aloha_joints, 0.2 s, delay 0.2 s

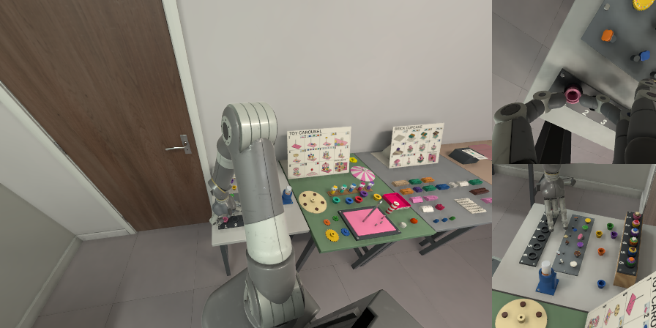R joints 19 29 13 129 -23 27 85, 464 -51 30, 0 0 -100, 10 -99 0, 20, tips 0 -25 158, 30 114 166, 0 19 160, -30 114 166. Torso joints 748. Camera 11 111 826, 64 -41 -66, -54 -84 0
[0.328, 0.510, 0.224, 2.251, -0.402, 0.468, 1.480, 0.13, 0.000, -0.025, 0.158, 0.030, 0.114, 0.166, 0.000, 0.019, 0.160, -0.030, 0.114, 0.166, 0.748]

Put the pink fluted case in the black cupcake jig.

[0.339, 0.492, 0.234, 2.247, -0.396, 0.494, 1.459, 0.19, 0.000, -0.029, 0.158, 0.030, 0.115, 0.166, 0.000, 0.025, 0.160, -0.030, 0.115, 0.166, 0.748]
